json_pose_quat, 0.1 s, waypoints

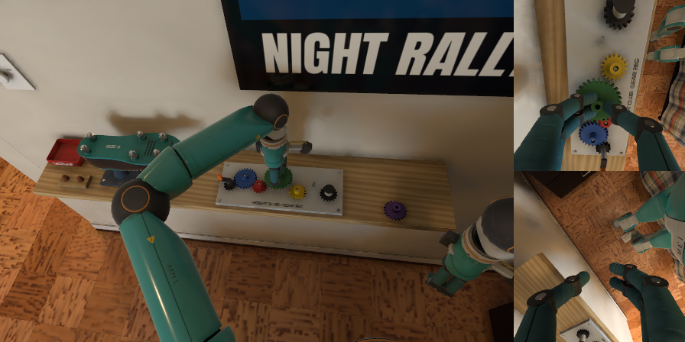R 313 -138 976, 1 4 -100, -83 55 1, 27, tips 0 -22 145, 12 22 147, -12 22 147. L 563 190 920, -1 0 -100, -100 8 1, 6, tips 0 12 144, 12 -11 146, -12 -11 146. Camera 124 134 1663, 51 13 -85, 6 -99 -11
{"right": {"position": [0.313, -0.138, 0.976], "rotation": [0.011, -0.472, 0.881, 0.014], "gripper": 0.027, "thumb": [0.000, -0.022, 0.145], "index": [0.012, 0.022, 0.147], "middle": [-0.012, 0.022, 0.147]}, "left": {"position": [0.563, 0.190, 0.920], "rotation": [0.004, 0.678, -0.735, -0.005], "gripper": 0.006, "thumb": [0.000, 0.012, 0.144], "index": [0.012, -0.011, 0.146], "middle": [-0.012, -0.011, 0.146]}}

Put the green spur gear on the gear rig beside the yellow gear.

{"right": {"rotation": [0.011, -0.471, 0.882, 0.014], "gripper": 0.026, "thumb": [0.000, -0.021, 0.144], "middle": [-0.012, 0.021, 0.146]}, "left": {"position": [0.563, 0.189, 0.919], "rotation": [-0.001, 0.678, -0.735, -0.003], "gripper": 0.000, "thumb": [0.000, 0.002, 0.140], "index": [0.012, -0.004, 0.143], "middle": [-0.012, -0.002, 0.142]}}
